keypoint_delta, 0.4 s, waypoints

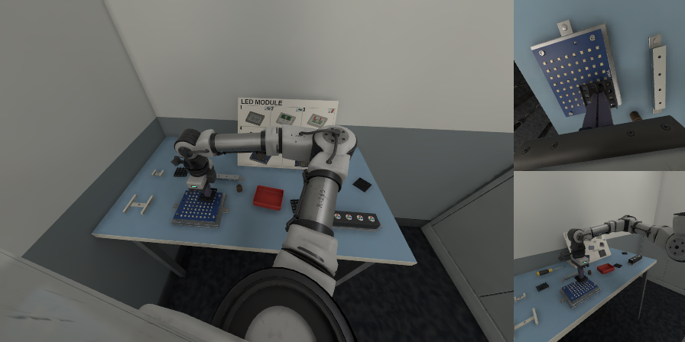R -181 511 377, 1 100 0, 12 0 99, 1. Base. Camera 578, 0 72 69, 100 0 0

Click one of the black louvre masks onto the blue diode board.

R495509499501500504500500495 B500500500
